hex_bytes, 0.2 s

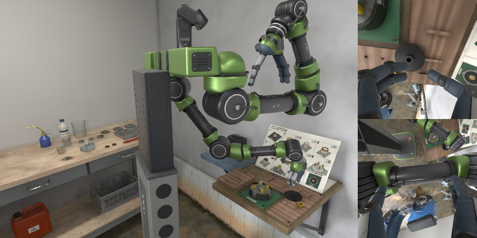R 312 89 783, 0 100 0, 93 0 36, 126, tips 0 -75 146, 12 74 147, -12 74 147. L 589 664 1024, 2 100 1, 78 -2 62, 34, tips 0 26 128, 12 -25 130, -12 -25 130. Base. Camera 1576, -1 27 96, 100 4 0

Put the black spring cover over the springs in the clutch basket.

8008008008008008000008008008008008008008008008007FF7D88317DC7F37FFB8680080E81A8007D98138007E4813800800800
